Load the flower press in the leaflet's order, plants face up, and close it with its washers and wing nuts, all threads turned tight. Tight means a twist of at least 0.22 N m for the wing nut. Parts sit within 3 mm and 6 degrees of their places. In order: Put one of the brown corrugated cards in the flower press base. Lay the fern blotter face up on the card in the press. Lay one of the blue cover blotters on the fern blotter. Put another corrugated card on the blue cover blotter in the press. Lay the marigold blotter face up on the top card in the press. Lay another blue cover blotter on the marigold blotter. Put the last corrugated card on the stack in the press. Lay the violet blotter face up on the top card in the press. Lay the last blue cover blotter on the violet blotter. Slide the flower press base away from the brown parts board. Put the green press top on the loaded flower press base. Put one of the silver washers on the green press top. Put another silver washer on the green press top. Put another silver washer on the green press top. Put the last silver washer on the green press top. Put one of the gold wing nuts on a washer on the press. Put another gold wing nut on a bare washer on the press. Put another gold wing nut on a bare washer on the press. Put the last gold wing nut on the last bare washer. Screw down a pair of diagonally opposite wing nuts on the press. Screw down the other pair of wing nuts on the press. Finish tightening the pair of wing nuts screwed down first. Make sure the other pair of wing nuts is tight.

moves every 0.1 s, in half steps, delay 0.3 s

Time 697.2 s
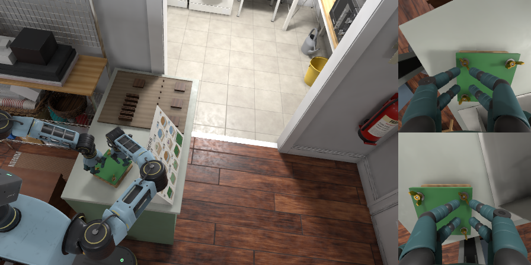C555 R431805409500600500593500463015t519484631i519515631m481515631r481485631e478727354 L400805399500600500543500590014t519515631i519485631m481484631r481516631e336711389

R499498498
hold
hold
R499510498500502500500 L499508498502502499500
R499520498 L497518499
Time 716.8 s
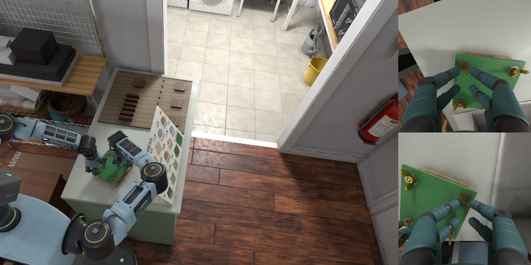C555 R432811408500600500600500491015t519485631i519516631m481515631r481485631e478729353 L401810399500600500535500594015t518515631i519485631m481484631r481515631e337714389

R486504502500580500500 L491504486500580500500
R488500502500568500500 L493500490500564500500
R492498500500548500500 L493500492500542500500
R494498500500534500500 L496498495500522500500
R496498499500526500500
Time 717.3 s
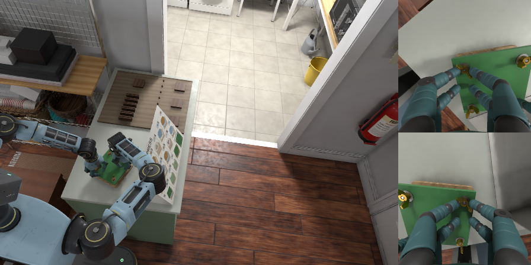C555 R430814409499600500591500459015t519485631i519516631m481515631r481485631e476732354 L400814398500600500564500577015t519515631i519485631m481484631r481515631e337716389

R496498499500524500500
R496500499500522500500t500501500i500498499
R496500499500522500500
R496500499500524500500i500497499 Li500501501
R496500499500524500500
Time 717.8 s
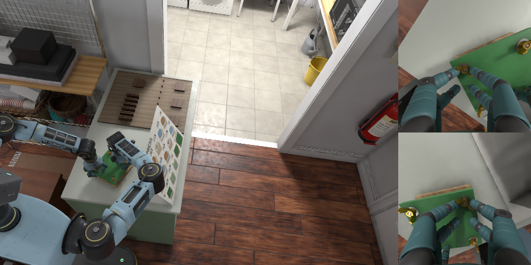C555 R429814409499600500579500438017t518484631i519517631m481515631r481485631e476732354 L399814398500600500577500564016t519516631i519484631m481484631r481515631e336716389

R496500499500524500500t502502500i500496499 Li500502500
R496500499500520500500i500495499
R496500499500516500500 Lt499499499
R496500499500512500500t502503499
R498500499500512500500t503503499i500493498
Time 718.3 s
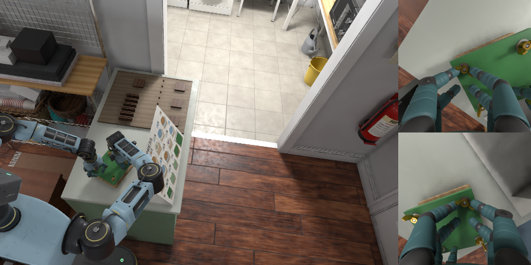C555 R429814410499600500568500426019t516483631i519518632m481515631r481485631e475733354 L399814398499600500577500564016t519516631i519484632m481484631r481515631e336716389

R497500497500512500500
R497500497500512500500t504503499i500492498 Lt499498500
R498500499500512500500 Li500502499
R498500499500510500500i500491497
R498500499500510500500t504503499
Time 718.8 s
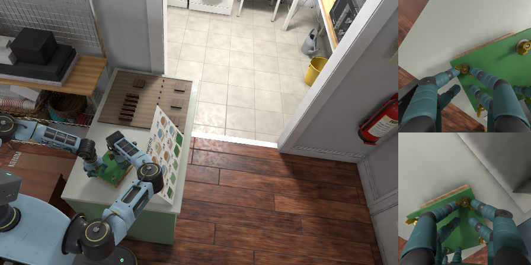C555 R429814410500600500562500422018t517484631i519518632m481515631r481485631e475733354 L399814398499600500577500564016t519516631i519484632m481484631r481515631e336716389

R498500499500512500500i500490497
R498500499500512500500t504503499
R498500499500512500500i500489497
R498500501500516500500 Lt499498499
R496500501500520500500i500488496
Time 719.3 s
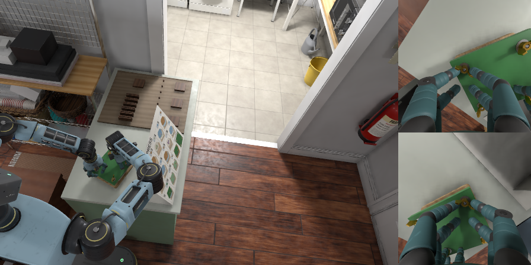C555 R428814410500600500558500419018t518484631i519518632m481515631r481485631e474733354 L399814398499600500577500564016t519516631i519484631m481484631r481515631e336716389

R496500501500524500500t504504498 Li500503499
R497500503500526500500i500488496
R497498503500526500500i500487496
R497498503500526500500
R497498503502526499500t503505499 Lt499497499
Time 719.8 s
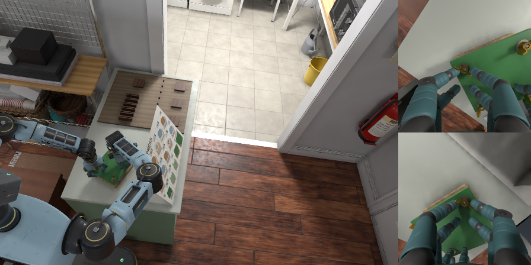C555 R428814411500600500551500414018t518484631i519518632m481515631r481485631e474733354 L399814398499600500577500564016t519516631i519484631m481484631r481515631e336716389

R497498503502528499500i500486495e495496504
R497498503502528501500
R497498503501528502500
R499500502500526500500i500485495
R499500503500526500500t503506498
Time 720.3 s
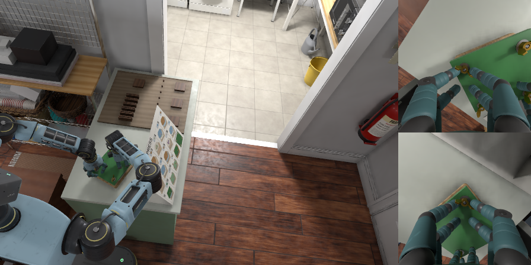C555 R428814411500600500538500407018t519484631i519518632m481515631r481485631e473733355 L399814398499600500577500564016t519516631i519484631m481484631r481515631e336716389

R499500503500522500500
R499498502500518500500i500484494
R498498501500514500500 Li500503499
R498500501500514500500t503506498i500483494
R499498498500498500500 L499498498500500500500
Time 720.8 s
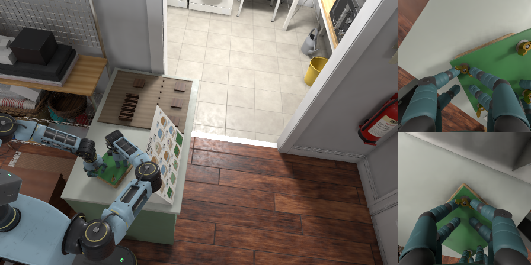C555 R428814412500600500524500403018t519484631i519518632m481515631r481485631e473733355 L399814398500600500577500564016t519516631i519484631m481484631r481515631e336716389

hold
Rt503507497i500482493
hold
Ri500482493 Lt499497499
R499498498500506500500
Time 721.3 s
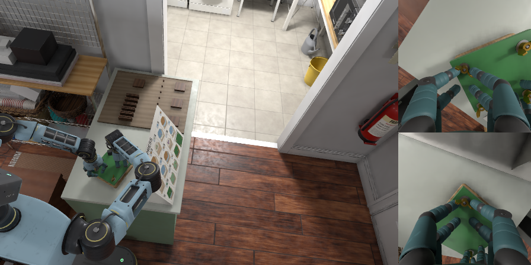C555 R428814412500600500523499403018t518484631i519517632m481515631r481485631e472733355 L399814398499600500577500564015t519516631i519484631m481484631r481515631e336716389

R497498499503512501500 L497498497
R498500499502516501500t503508498i500481492 Lt499497500i500504499
R498500501502518501500
R498498501500520500500
R497500503500520500500 Lt499496499
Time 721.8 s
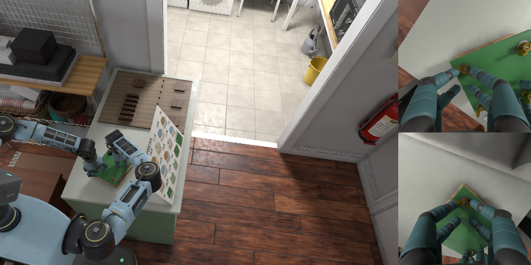C555 R428814412500600499523499403017t519483631i519517632m481515631r481485631e473733355 L399814398499600500577500564015t518516631i519484631m481484631r481515631e336716389

R499498498500498500500t504509497i500480492 L499500498500500500500
Li500503499
Ri500480491 Lt499496498
Ri500480491 L499498496
Ri500479491
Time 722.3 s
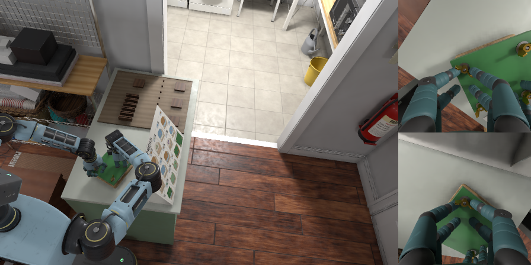C555 R428814412500600500518500402018t518484632i519517632m481515631r481485631e473733355 L399814398499600500577500564015t518515632i519485631m481484631r481515631e336716389

R499498498500500500500t504506496i500482491m500503500r500497500 L499498496500496500500t499500499i500500499m500497500r500503500
R500498494500474500500i500483491 L502498501500468500500t499501499i500499499
R503498489500440500500t504506497i500483492 L506498505500436500500
R506494486502404499500t503506498i500484492 L507496510500400500500t500500499i500498500
R512488484502376499500t502505498i500485493 L507492515500374500500t500501500
R516472485500362500500t500504499i500489495 L504476520502360499500t501501500i500498501
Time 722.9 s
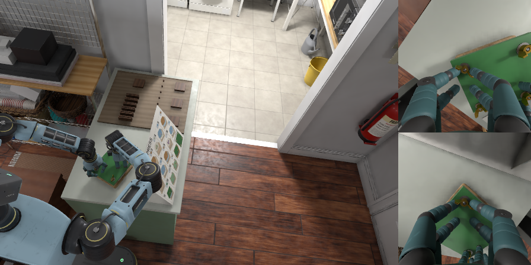C555 R428814411500600500524500403017t519483630i519516631m481517631r481483631e473733355 L399814398499600500574500567016t518517631i519484631m481483631r481517631e336716389

R519456481500362500500t498501500i500498500 L499460525502356499500t501501501r500499500
R529446464500390500500t497506498i500497500m500486495r500514495 L484448543502368499500t501494498i500510497m500512496r500488496e484470501
R531448438500432500500t497514494i500487494m500473487r500528487 L472448565500384500500t500498501i500502500m500503500r500497500e477472501
R514458404500490500500t498497502i500511505m500500501r500501501 L481460600500408500500t500492497i500515494m500514494r500485494
R482474380498540501500 L503474625500428500500t500502501i500499501m500498501r500502501
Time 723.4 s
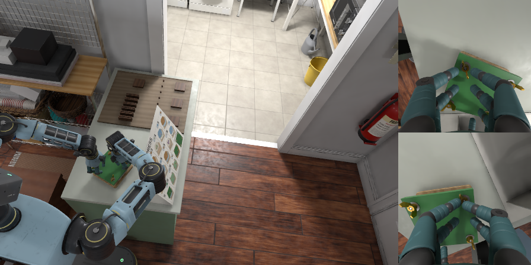C555 R430811409500600500586500448001t521487629i519504625m481518631r481482631e477730354 L400811402500600500503500600019t518518630i519482631m481482631r481518631e337715389

R436492388498572501500 L548492621500440500500t500502501i500496502m500496502r500504502
R401504411498584501500t500497501m500505502 L583504598500450500500i500493503
R401510445498570501500 L586508561502462499500
R422508472498548501500 L567508527502476499500r500502500
R454504487498526501500r500499500 L540504507504486499500
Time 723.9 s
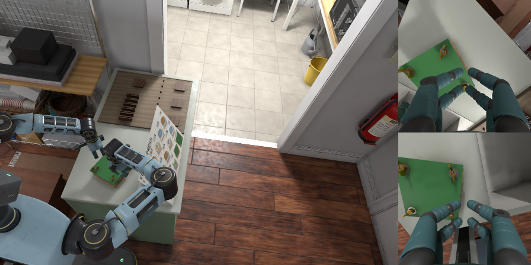C555 R430804392500600501590501457012t518486631i519513630m481514630r481487631e488726347 L399804421499600500442500582009t519514630i519489630m481488629r481511630e339715388

L518502499
hold
R495500497
hold
hold
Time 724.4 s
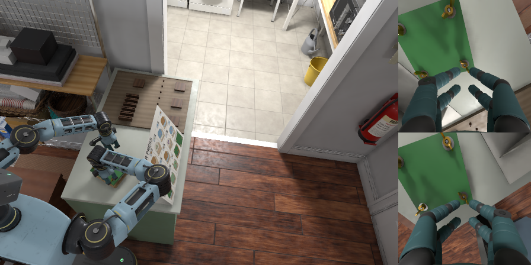C555 R416805385500600500572500431015t518485631i519515631m481515631r481485631e482729351 L412805429499600499428500570014t519515631i519485631m481485631r481515631e356724383

R500510500500502500500 L497508497500504500500
R500518500 L496518499500502500500
R502522499500486500500e495500504 L496520499500490500500
R503518497500470500500e497498503 L494518502500478500500
R503518495500470500500 L494516502500478500500
R501518496 L496518499
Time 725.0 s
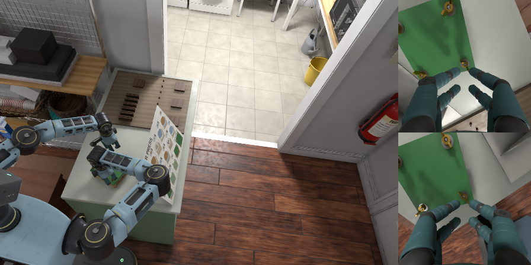C555 R416806385500600500571500430015t518485631i519515631m481515631r481485631e481730351 L412806429499600500429500570014t519515631i519485631m481485631r481515631e357725382

R499522496500490500500 L497522497502492499500
R497524499500500500500 L498524494502502499500
R496522501500526500500 L500522494502526499500
R493516504502554499500 L503516491500552500500
R492508507502574499500 L505508488500574500500
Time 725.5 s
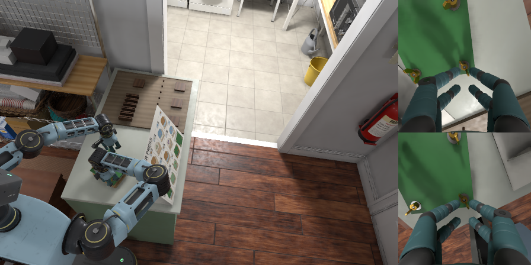C555 R417811385500600500580500440015t518485631i519515631m481515631r481485631e481731351 L411811429499600500422500562014t519515631i519485631m481485631r481515631e359728381

R490504507502580499500 L506502486500580500500
R492502507500566500500 L504500486499564498500
R494500506500548500500 L501498491499542498500
R497500503500534500500
R499500502500526500500 L499498496502510499500
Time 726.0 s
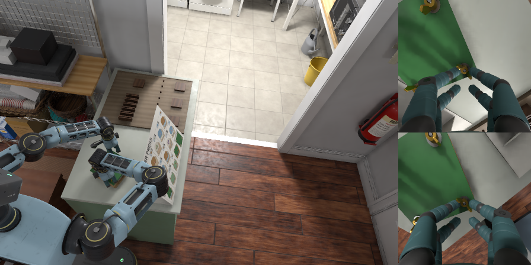C555 R416814386500600500557500418015t518485631i519515631m481515631r481485631e479734351 L412814428499600500446500584014t519515631i519485631m481485631r481515631e360731379

R498500501500524500500i500499500
R498500501500524500500i500498500
R498500501500524500500t501501500 L497498497500500500500
R499500502500522500500
R499500502500520500500t502502500i500497499
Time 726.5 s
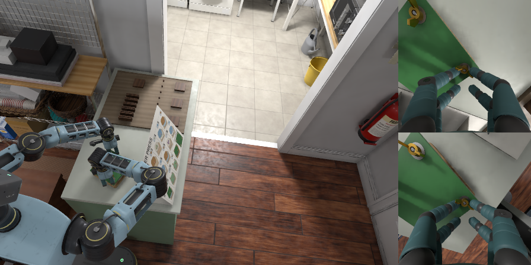C555 R415814387500600500534500406017t518484631i519517631m481515631r481485631e478735352 L413814428500600500462500593016t519516631i519484631m481485631r481515631e359731380

R498500501500516500500
R498500501500512500500
R499500498500498500500t504503499i500496498
Ri500495498 Lt499499500
Rt505503499
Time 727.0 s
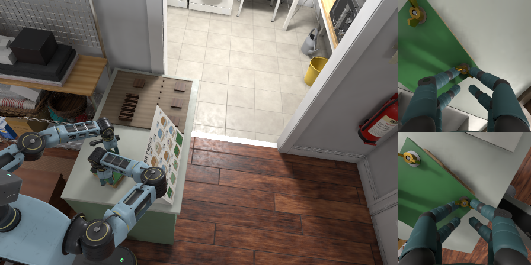C555 R415814388500600500522500402019t516483632i519518632m481515631r481485631e478736352 L413814428500600500462500593016t519516631i519484631m481485631r481515631e359731380

Rt504504499i500494498
Lt500499500
Rt504504498i500493498 L497498497500502500500
R499500498 L499498496500508500500i500501499
Rt505504498 L500498494500516500500i500502499
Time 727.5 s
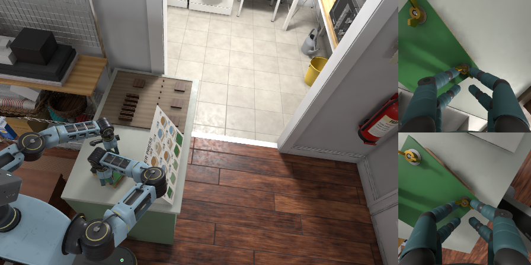C555 R415814388500600500524500403018t517483632i519518632m481515631r481485631e478736352 L413814428500600500462500593016t518516631i519484631m481485631r481515631e359731380

Ri500492497 L500498492500520500500
Rt505505498 L498498492500522500500
R499500498i500491497 L498498492500522500500t500499499
L498498492500524500500
Rt505506498 L498498492500524500500
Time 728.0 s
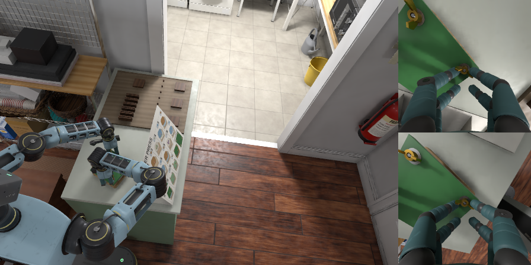C555 R415814388500600500525500403018t518483631i519518632m481515631r481485631e478736352 L413814427500600500468500595016t519516631i519484631m481485631r481515631e360731380

Ri500490497 L496498493500524500500i500503499
L496498493500524500500t498497499
Ri500489497 L494498494500522500500i500504499
Rt504507498 L494498494500520500500t498496499
R499498498500500500500 L497498497500498500500i500505499
